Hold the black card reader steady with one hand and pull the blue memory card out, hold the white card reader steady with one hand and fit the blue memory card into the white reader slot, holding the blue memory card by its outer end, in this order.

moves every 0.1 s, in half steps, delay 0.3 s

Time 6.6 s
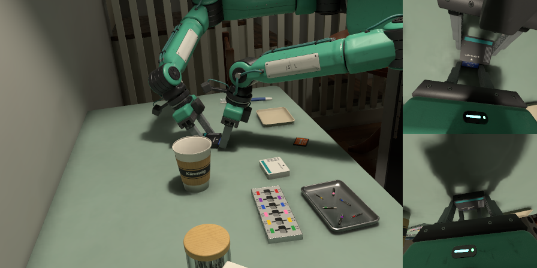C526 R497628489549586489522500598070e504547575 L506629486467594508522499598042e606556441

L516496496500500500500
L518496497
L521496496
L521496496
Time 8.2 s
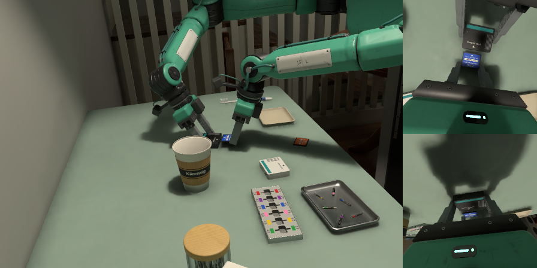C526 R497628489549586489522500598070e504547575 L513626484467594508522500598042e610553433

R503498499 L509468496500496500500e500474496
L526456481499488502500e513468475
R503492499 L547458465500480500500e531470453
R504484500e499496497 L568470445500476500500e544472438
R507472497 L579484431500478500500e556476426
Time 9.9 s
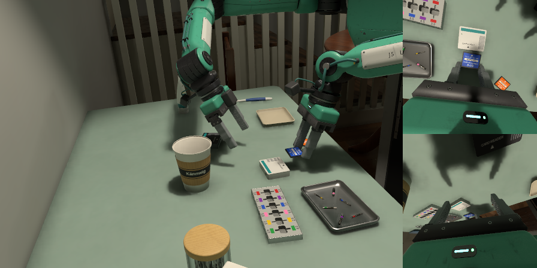C526 R521616461546587482537500593100e505540559 L554621447466594495486500599042e645542398

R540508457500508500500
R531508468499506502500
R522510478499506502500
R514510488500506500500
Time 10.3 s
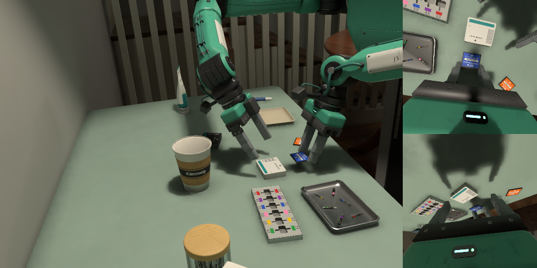C526 R532617449545587479543500590100e507540549 L555623446466594494482500598042e646543398

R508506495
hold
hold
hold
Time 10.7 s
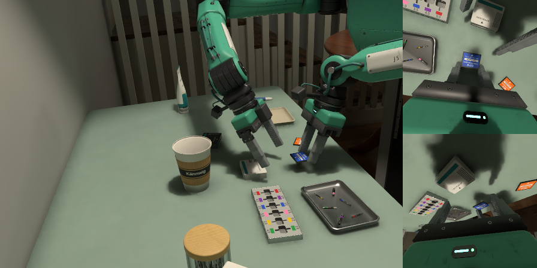C526 R536620445544587477546500589100e507541545 L555623446466594494482500598042e646543398

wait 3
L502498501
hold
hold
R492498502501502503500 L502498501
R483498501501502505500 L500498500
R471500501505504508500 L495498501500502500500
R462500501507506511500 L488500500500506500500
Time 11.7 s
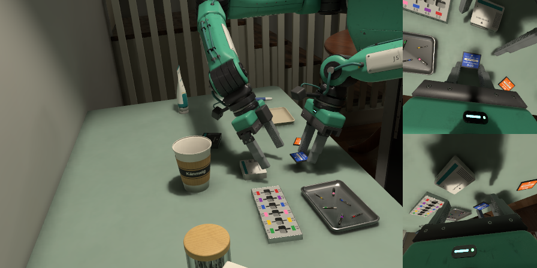C526 R535620445543587477547500588100e507541546 L555623446466594494482500598042e646543398

R454500503513510522500 L478500498499508502500
R454502503517514529500 L469502498501508503500
R468516502514512523500e513474463 L462504498501508503500
R487528502507506511500 L460508497501508503500
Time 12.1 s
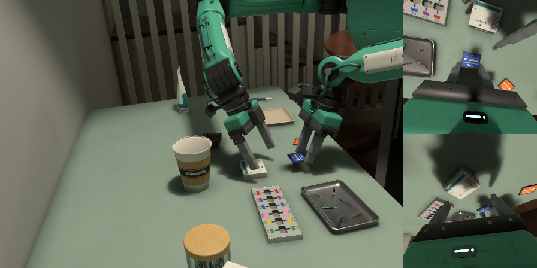C526 R527620445534592480551499586100e508538544 L552623446466594495486500599042e644543399

R496532502 L462512498500508500500
R499528502 L469514498500506500500
R502520501 L477514500499504502500
R503512502500500500494 L484512500
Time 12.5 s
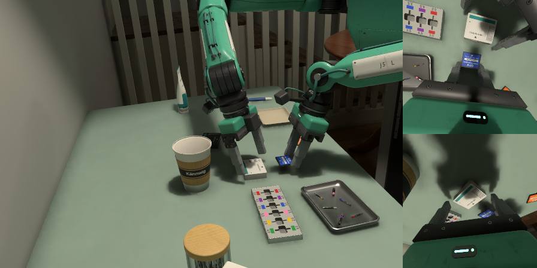C526 R523625445523596485556499583100e509535539 L544625445465594498492499600042e640546402

L491510499
R502500501499500502478 L494506499
R503498499 Le495502504
hold
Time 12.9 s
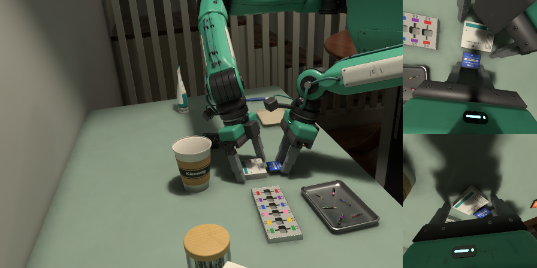C526 R523629445524596485556499583094e509537539 L539628445464593498493500600042e637549404

hold
hold
hold
hold
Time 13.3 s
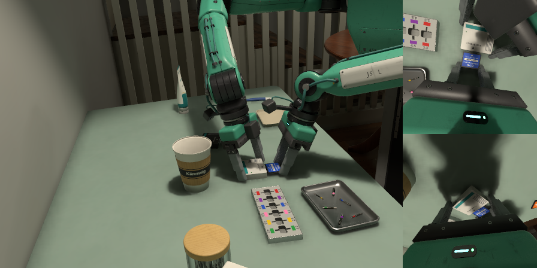C526 R523629445523596485556500583088e509537539 L539629445464593498493500600042e637548404

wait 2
R502500501 L499498497
R502502501 L497498498
R502502501500500500500 L494498499
L493498500
L490498501
L488498500
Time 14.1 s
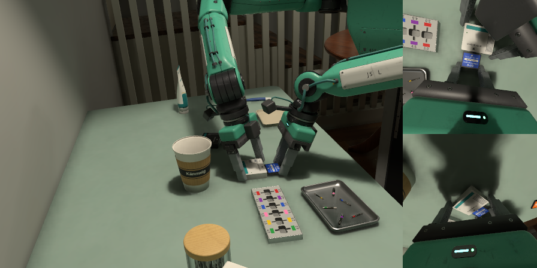C526 R523629445523596485556500583088e509537539 L538629445464593498493500600042e636549404

L487498499
L487498499
L491498499
L494498499
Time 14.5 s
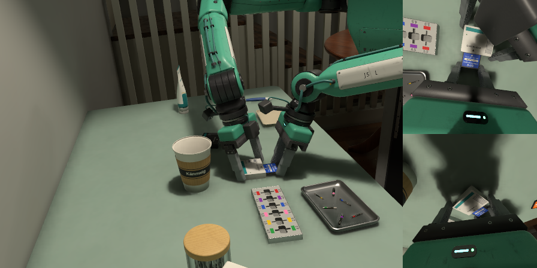C526 R522629445523596485556500583088e509537539 L536629445465593498493500600042e635549406

R504502500 L494498499
L496498500
R506502501 L495498501
R509502501 L493498500
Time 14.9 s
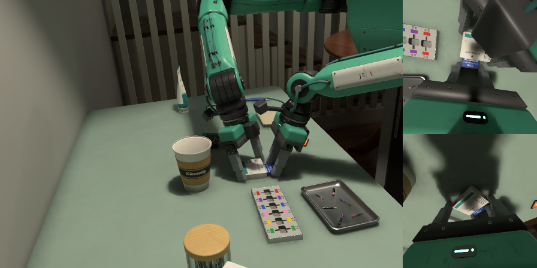C526 R522629445523596485556499583088e509537539 L534629445464593498493500600042e633550407

R511502502 L491498499
R513502501 L491498499
L491498499
R516502500 L489498498
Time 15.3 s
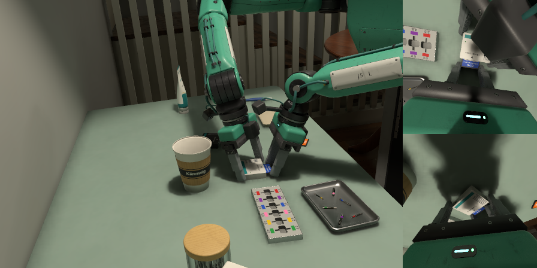C526 R522629445523596485556500583088e509537539 L533629445465594498493500600042e633550407

R518502501 L488498500
L489498498
R519504500 L488498500
R521504501 L487498499
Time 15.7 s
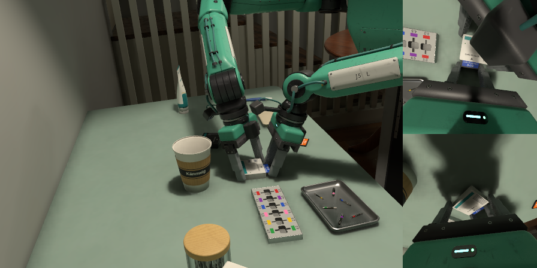C526 R522629445522596485556500583088e509537539 L532629444465594498494500600042e632550408

hold
hold
R516504500 L496498500
R512504500 L503498499e505496496
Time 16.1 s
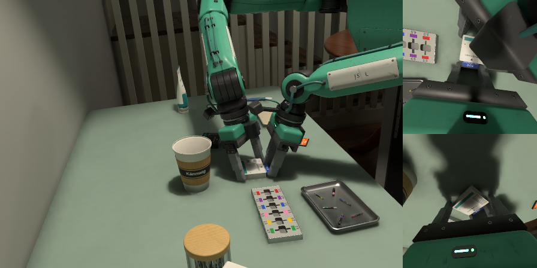C526 R522629445521596485557501582088e509537539 L532629445466594498494500600042e632550408

L507498500
R506502501 L509498501
L507498500
hold
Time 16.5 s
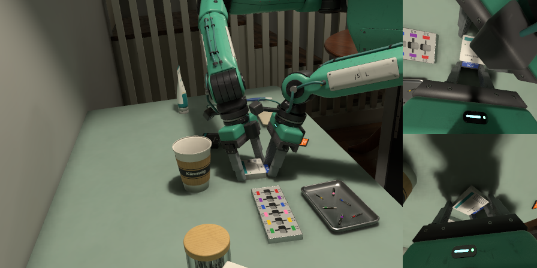C526 R523629445523596485556500583088e509537539 L532629445465594498493500600042e632549407

hold
R500502500500498500512 L504496500500502500510
R500500500 L504496500500502500508
L502496501
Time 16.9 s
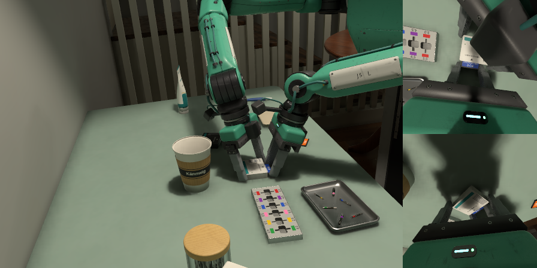C526 R523629445523596485556500583088e509537539 L533629445464593498493500600042e633549407

R502494501 L503494502
R502482501 L512484503
R502466504 L522474502
R500446507e499474509 L536456503
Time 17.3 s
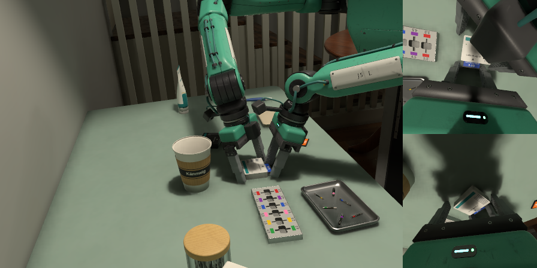C526 R523629445524596485555499583100e509538539 L533629444465593498494500600050e633549407

R497430512e499464518 L546440502
R494424517e498462522 L546430502
R493430524 L538434502
R490442524 L531442502
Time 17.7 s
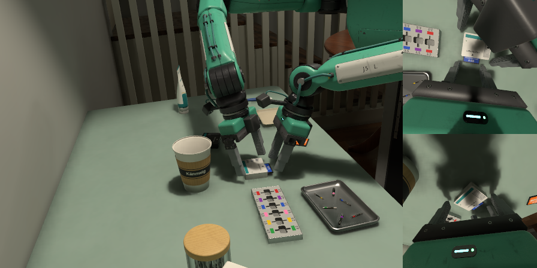C526 R522621446523596485555500583100e509532542 L538622445464593498494500600050e638543403

R492454521 L524452503
R495468516 L516466500e509480496
R498478511 L511476502e505482499
L508488502
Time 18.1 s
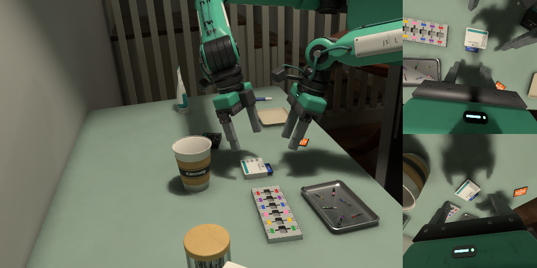C526 R520608451523596485555500583100e508526549 L545609445464593498494500600050e644536400

hold
R502498501
hold
hold
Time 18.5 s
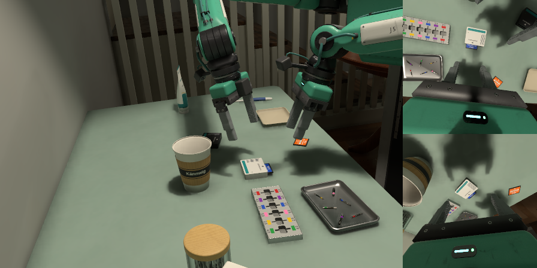C526 R520604453523596485555500583100e508525551 L547605446465593498494500600050e645533399

hold
hold
hold
hold
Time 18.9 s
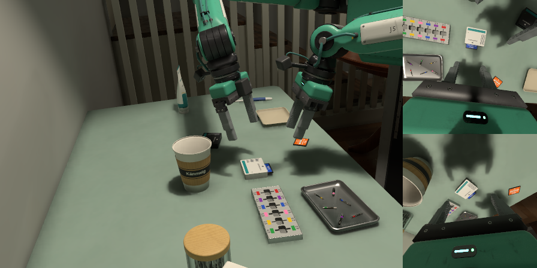C526 R519604453523596485555500583100e508525551 L547605445465593498494500600050e645533399

hold
hold
hold
hold
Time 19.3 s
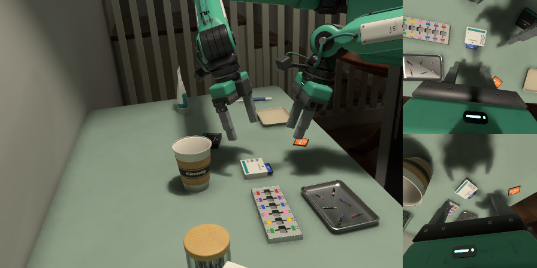C526 R519604453523596485555500583100e508525551 L547605445465593498494500600050e645533399

done
